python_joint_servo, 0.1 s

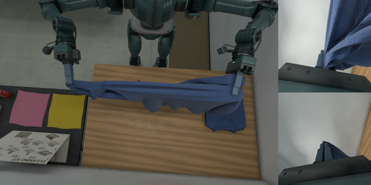R joints 108 68 -73 107 -116 50 -52, 575 -301 1433, 97 20 -17, -17 -3 -99, 3. L joints 123 69 -93 107 64 -45 -47, 576 296 1427, 97 -20 -17, -17 3 -99, 6. Torso joints 494. Base. Camera 731 -31 2018, -22 -2 -98, -7 100 -1
right.servo_j([1.885, 1.186, -1.281, 1.860, -2.030, 0.878, -0.904])
right.gripper.move(0.003)
left.servo_j([2.146, 1.196, -1.618, 1.875, 1.120, -0.777, -0.820])
left.gripper.move(0.006)
torso.move(0.494)
base.move(0.000, 0.000, 0.000)

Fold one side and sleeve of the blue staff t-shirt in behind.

right.servo_j([1.886, 1.189, -1.284, 1.854, -2.047, 0.891, -0.897])
right.gripper.move(0.000)
left.servo_j([2.146, 1.202, -1.620, 1.870, 1.109, -0.788, -0.814])
left.gripper.move(0.005)
